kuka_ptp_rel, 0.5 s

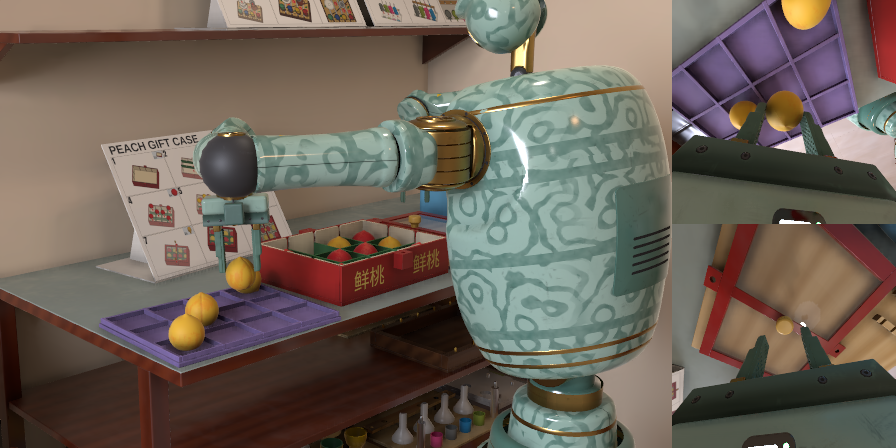R joints 112 41 -109 68 -108 96 -139, 626 -332 98, 0 0 -100, -71 -70 0, 46. L joints 104 72 -93 115 128 -111 36, 442 351 99, -8 0 -100, -69 -72 5, 49. Torso joints 222. Base. Camera -762 1310 523, 69 -69 -22, -70 -71 0

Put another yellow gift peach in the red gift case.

R: PTP_REL {A1 0.07, A2 0.04, A3 0.00, A4 0.10, A5 -0.02, A6 0.03, A7 0.05}
L: PTP_REL {A1 7.82, A2 -11.61, A3 -1.24, A4 4.85, A5 8.49, A6 -2.62, A7 17.95}
L: GRIP(45.7)
